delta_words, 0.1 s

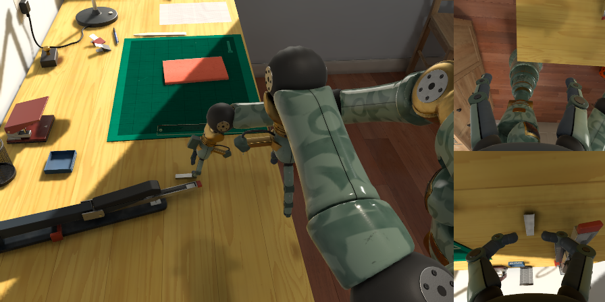R -78 715 716, -42 91 -5, 11 -1 -99, 24, tips 0 -18 85, 0 18 85. L 80 415 391, 0 100 0, -9 0 100, 83, tips 0 50 96, 0 -49 97. Camera 740, 1 67 74, 100 -1 0

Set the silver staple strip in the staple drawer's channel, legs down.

R left 4 down 6 tipaway 0t500500500i500500500 L right 0
